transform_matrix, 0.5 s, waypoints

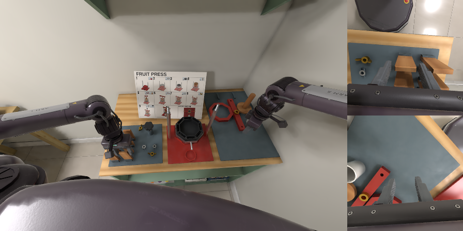R 538 -299 129, 0 0 -100, -87 49 0, 40. L 295 293 114, -14 -3 -99, -25 97 0, 56. Base. Head 11 54. Camera 127 15 729, 57 11 -82, 19 -98 0
right matrix: -0.492 -0.871 0.003 0.538 -0.871 0.492 0.002 -0.299 -0.003 -0.002 -1.000 0.129; gripper: 0.040
left matrix: -0.959 -0.245 -0.140 0.295 -0.243 0.969 -0.035 0.293 0.145 0.001 -0.989 0.114; gripper: 0.056
base: 0.000 0.000 0.000
head: 0.196 0.950

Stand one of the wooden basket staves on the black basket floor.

right matrix: -0.495 -0.869 0.000 0.538 -0.869 0.495 -0.003 -0.299 0.003 -0.002 -1.000 0.130
left matrix: -0.959 -0.246 -0.139 0.294 -0.244 0.969 -0.034 0.294 0.143 0.001 -0.990 0.113; gripper: 0.029
